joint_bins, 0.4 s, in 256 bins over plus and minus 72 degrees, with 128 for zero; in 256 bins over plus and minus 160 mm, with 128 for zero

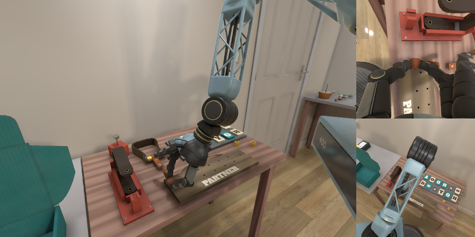R joints 47 48 29 143 -6 -28 16, 535 -72 87, 47 18 -86, 69 -68 24, 20, tips 0 -23 176, 30 107 171, 0 20 178, -30 103 172. Torso joints 572. Camera 335 353 497, 36 -85 -38, -92 -38 -2

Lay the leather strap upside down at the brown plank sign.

104 119 113 125 160 135 130 7 128 129 128 128 127 129 128 127 128 128 125 129 128
